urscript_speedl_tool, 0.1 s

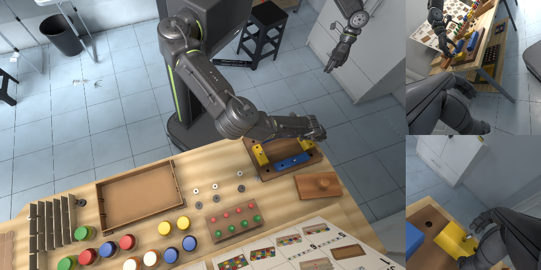R 432 810 385, 0 100 1, 93 0 36, 50, tips 13 8 104, 20 71 106, 5 71 105, -9 34 53, -19 34 49. L 586 770 739, 1 100 0, 44 -1 90, 50, tips 13 -8 105, 20 -71 105, 5 -70 106, -8 -34 55, -18 -33 50. Base. Camera 845, -1 90 44, 100 1 0

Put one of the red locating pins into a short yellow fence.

speedl(in_tool([-0.075, -0.177, -0.063, -0.01, -0.02, -0.06]), a=5) # right
rq_move(94) # right
set_thumb([0.000, 0.000, 0.000]) # right
set_index([0.000, 0.000, 0.000]) # right
set_middle([0.000, 0.000, 0.000]) # right
set_ring([0.000, 0.000, 0.000]) # right
set_little([0.000, 0.000, 0.000]) # right
speedl(in_tool([0.000, 0.000, 0.000, 0.00, 0.00, 0.00]), a=5) # left
rq_move(95) # left
set_thumb([0.000, 0.000, 0.000]) # left
set_index([0.000, 0.000, 0.000]) # left
set_middle([0.000, 0.000, 0.000]) # left
set_ring([0.000, 0.000, 0.000]) # left
set_little([0.000, 0.000, 0.000]) # left
set_base([0.000, 0.000, 0.00])
